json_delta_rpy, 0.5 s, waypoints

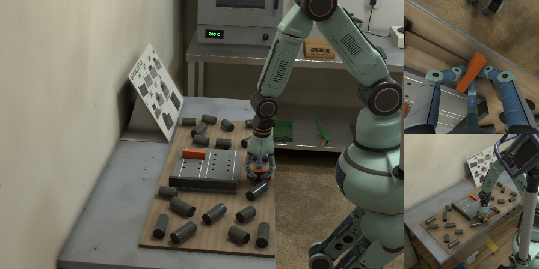R 338 79 45, 0 0 -100, 0 100 0, 19, tips 0 -20 146, 13 10 145, -13 10 145. Base. Camera 374 1714 993, 9 -89 -44, -99 -10 2

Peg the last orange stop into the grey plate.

{"arm": {"position": {"x": 11.1, "y": -6.2, "z": 28.8}, "rotation": {"roll": -0.7, "pitch": 0.0, "yaw": 0.0}, "grip": 0.03, "thumb": {"thumb_x": 0.0, "thumb_y": 7.4, "thumb_z": -3.1}, "index": {"index_x": -4.9, "index_y": -5.0, "index_z": -3.0}, "middle": {"middle_x": 4.9, "middle_y": -4.9, "middle_z": -3.0}}}
